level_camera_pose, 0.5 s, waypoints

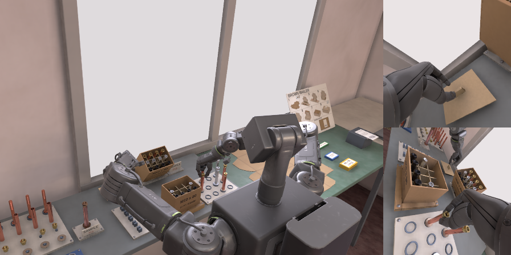R 115 854 1190, 0 100 0, -99 0 13, 4, tips 12 27 105, 13 50 107, 5 37 62, -9 34 56, -18 32 50. L -259 888 1154, -6 100 8, 68 10 -73, 9, tips 13 -24 105, 13 -54 106, 6 -36 63, -8 -34 56, -18 -33 51. Base. Camera 952, 4 46 88, 100 -8 0
R529714547500600500401500513004t500500500i500500500m500500500r500500500l500500500 L435722538494600508568510427009t500500500i500500500m500500500r500500500l500500500 B500500500

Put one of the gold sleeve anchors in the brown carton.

R529710548500600500401500513000t501512495i502488495m500500495r500500496l500501496 Lr499500500
